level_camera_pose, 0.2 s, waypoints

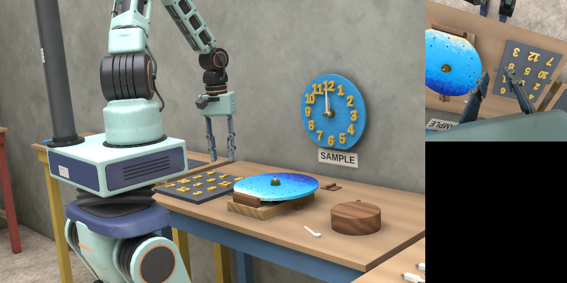R -5 399 1637, 1 100 0, -95 1 32, 41. Base. Camera 535, -2 21 98, 100 8 0
R499600659501600500405501532041 B500500500

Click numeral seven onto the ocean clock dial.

R486600667500600500400500501041
